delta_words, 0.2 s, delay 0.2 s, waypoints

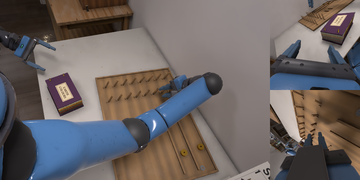R 204 664 476, -49 79 37, 50 60 -62, 24. L -323 676 625, 91 37 -19, -36 49 -79, 94. Base. Camera 758, 9 81 58, 99 -11 0

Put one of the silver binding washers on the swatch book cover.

R right 59 down 10 near 23 tipnear 11 cw 5 tipright 13 L left 1 down 1 near 1 tipaway 1 B500500500
